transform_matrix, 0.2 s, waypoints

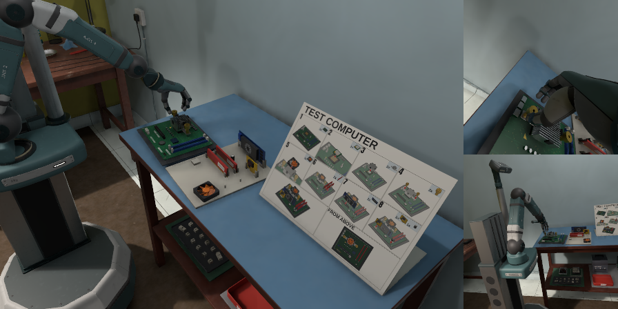R 140 550 76, 1 8 -100, 17 98 8, 38, tips 17 19 125, 21 71 125, 4 71 125. Base. Camera 1206 -12 735, -64 49 -59, 61 79 0
matrix: -0.985 0.173 0.013 0.140 0.173 0.982 0.082 0.550 0.001 0.083 -0.997 0.076; gripper: 0.038; thumb: 0.017 0.019 0.125; index: 0.021 0.071 0.125; middle: 0.004 0.071 0.125
base: 0.000 0.000 0.000

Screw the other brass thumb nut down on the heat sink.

matrix: -0.985 0.174 0.013 0.141 0.175 0.981 0.085 0.552 0.002 0.085 -0.996 0.076; gripper: 0.022; thumb: 0.019 0.026 0.124
base: 0.000 0.000 -0.001
